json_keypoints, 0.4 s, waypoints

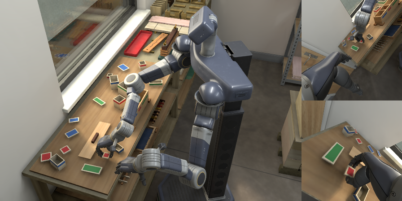R 555 70 849, 0 0 -100, 90 -43 0, 31, tips 15 24 124, 24 70 125, 6 70 125, -10 41 57, -21 41 52. L 442 361 1031, 0 0 -100, -64 76 0, 96, tips 15 12 123, 21 -106 124, 4 -106 125, -13 -107 122, -28 -104 102. Base. Camera 497 1165 2117, -13 -75 -64, -98 18 -2
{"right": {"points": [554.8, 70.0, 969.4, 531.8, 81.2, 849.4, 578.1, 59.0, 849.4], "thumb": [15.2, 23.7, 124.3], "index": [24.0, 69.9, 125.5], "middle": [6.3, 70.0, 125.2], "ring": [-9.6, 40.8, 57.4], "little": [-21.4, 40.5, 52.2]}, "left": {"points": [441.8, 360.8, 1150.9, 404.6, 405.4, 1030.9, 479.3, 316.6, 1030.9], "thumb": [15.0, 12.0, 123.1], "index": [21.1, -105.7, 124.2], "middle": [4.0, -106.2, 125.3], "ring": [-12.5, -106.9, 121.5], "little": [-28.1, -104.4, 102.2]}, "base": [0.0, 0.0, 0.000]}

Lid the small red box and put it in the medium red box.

{"right": {"points": [549.1, 9.2, 1030.3, 532.9, 20.7, 910.5, 564.7, 1.8, 910.1], "thumb": [17.0, 45.0, 118.3], "index": [22.0, 58.9, 122.5], "middle": [5.3, 59.0, 122.0], "ring": [-9.6, 41.1, 56.8], "little": [-21.1, 40.7, 52.0]}, "left": {"points": [441.1, 360.4, 1151.2, 403.8, 405.1, 1031.2, 478.6, 316.3, 1031.1]}, "base": [0.5, 0.1, 0.000]}
